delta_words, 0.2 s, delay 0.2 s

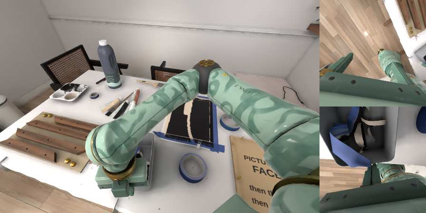R -86 426 100, 1 99 -15, 100 -1 6, 2. L -510 181 -49, 0 100 0, 88 0 48, 110. Base. Head -29 44. Camera 1271, 0 69 72, 100 0 0

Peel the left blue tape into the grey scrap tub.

R up 23 away 4 tipaway 0 close 2 L right 0 B500500500
